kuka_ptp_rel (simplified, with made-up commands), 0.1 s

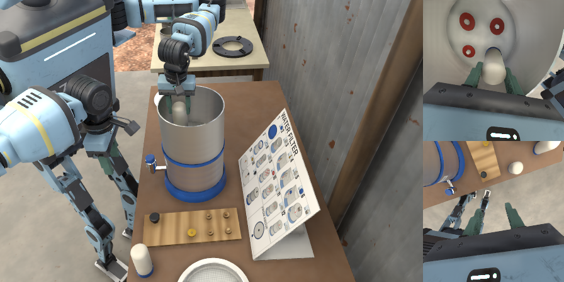R joints 110 40 -92 128 -84 88 58, 337 -138 359, -1 1 -100, 49 -87 -1, 50. L joints 100 48 -93 133 86 -88 -156, 322 177 304, -1 0 -100, -88 -48 0, 47. Torso joints 496. Base. Camera 846 -478 962, -38 61 -69, 86 52 -1

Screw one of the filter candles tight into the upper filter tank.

L: GRIP(61.8)
